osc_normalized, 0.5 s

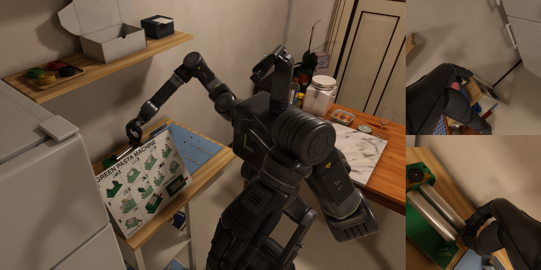R 260 -654 145, -1 0 -100, 55 -84 0, 19, tips 18 29 124, 22 63 126, 5 62 126, -10 41 62, -22 41 56. L 514 322 622, 0 0 -100, -100 0 0, 96, tips 15 12 123, 21 -106 124, 4 -106 125, -13 -107 122, -28 -104 102. Base. Camera 746 514 1090, -50 -62 -61, -77 63 -2

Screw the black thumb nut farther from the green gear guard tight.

[0.000, 0.000, 0.000, 0.000, 0.000, 0.000, 0.46, 0.005, -0.102, 0.025, 0.010, 0.073, 0.008, -0.029, 0.063, 0.015, 0.000, 0.000, 0.000, 0.000, 0.000, 0.000, 0.000, 0.000, 0.000, 0.000, 0.000, 0.000, -1.00, 0.000, 0.000, 0.000, 0.000, 0.000, 0.000, 0.000, 0.000, 0.000, 0.000, 0.000, 0.000, 0.000, 0.000, 0.000, 0.000, 0.000, 0.000]
